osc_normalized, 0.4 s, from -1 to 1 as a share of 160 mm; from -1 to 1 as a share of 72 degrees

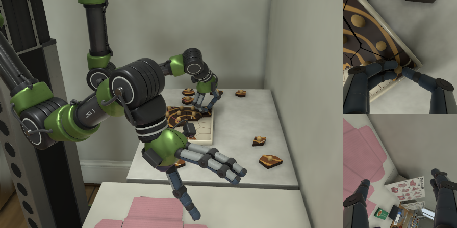R 775 -233 267, 85 -1 -53, 53 1 85, 126, tips 0 -75 146, 12 74 147, -12 74 147. L 372 450 18, -1 -1 -100, 34 94 -2, 8, tips 0 13 128, 12 -12 131, -12 -12 130. Base. Camera 1006 -660 687, -52 71 -47, 82 57 -4

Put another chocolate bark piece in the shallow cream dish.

[0.000, 0.000, 0.000, 0.000, 0.000, 0.000, -1.00, 0.000, 0.000, 0.000, 0.000, 0.000, 0.000, 0.000, 0.000, 0.000, -0.007, 0.031, 0.172, 0.000, 0.000, 0.010, 0.79, 0.000, 0.019, 0.004, 0.000, -0.015, 0.000, 0.000, -0.015, 0.001, 0.000, 0.000, 0.000]
